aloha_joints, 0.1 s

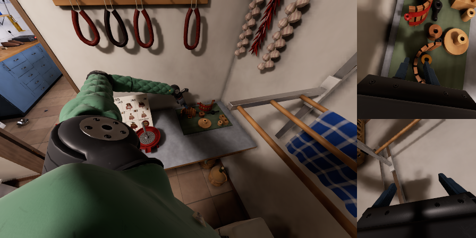R joints 58 143 -24 131 -66 68 -121, 334 -595 1638, 59 -32 -74, 67 71 23, 110. L joints 51 75 -76 89 -87 38 -25, 752 619 916, 43 -26 -86, -52 -85 0, 38. Torso joints 859. Base. Head 46 46. Camera 110 60 1620, 48 50 -72, 72 -70 0
[0.893, 1.308, -1.330, 1.557, -1.512, 0.656, -0.436, 0.34, 1.017, 2.500, -0.424, 2.288, -1.158, 1.193, -2.109, 1.00, 0.859, 0.000, 0.000, 0.000, 0.798, 0.800]

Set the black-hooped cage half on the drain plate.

[0.893, 1.287, -1.345, 1.530, -1.503, 0.643, -0.457, 0.34, 1.017, 2.500, -0.423, 2.287, -1.157, 1.194, -2.109, 1.00, 0.858, 0.000, 0.000, 0.000, 0.797, 0.800]
